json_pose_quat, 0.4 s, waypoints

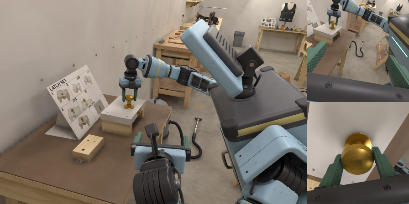R 546 -475 161, 1 1 -100, -91 -41 -2, 53. L 358 211 365, -3 -99 -12, -100 3 3, 110. Camera 371 772 724, 3 -91 -41, -99 -7 7
{"right": {"position": [0.546, -0.475, 0.161], "rotation": [0.008, -0.839, 0.544, -0.003], "gripper": 0.053}, "left": {"position": [0.358, 0.211, 0.365], "rotation": [0.485, 0.529, -0.527, 0.454], "gripper": 0.110}}

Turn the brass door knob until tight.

{"right": {"position": [0.545, -0.476, 0.161], "rotation": [0.005, -0.539, 0.842, 0.000], "gripper": 0.047}, "left": {"position": [0.358, 0.210, 0.365]}}
